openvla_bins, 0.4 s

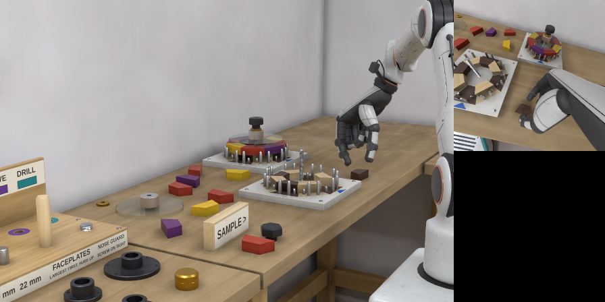R 351 16 1895, 0 98 -19, -72 14 68, 26, tips 21 33 177, 22 99 178, 9 62 105, -14 58 92, -30 56 84. Base. Camera 503, -1 -97 -22

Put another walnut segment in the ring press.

131 139 131 146 134 148 34 129 133 128 128 124 128 128 128 128 128 127 129 128 128 128 128 128 128
